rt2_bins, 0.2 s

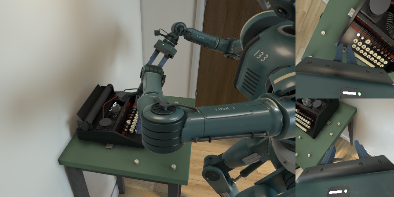R 492 -318 901, 49 48 -73, 70 -71 1, 60. L 462 94 870, 20 16 -97, 38 -92 -8, 13. Base. Camera 282 700 1444, 19 -79 -58, -98 -22 -3

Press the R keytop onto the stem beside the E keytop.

0 128 128 128 128 128 128 117 143 111 132 150 112 193 255 128 128 128
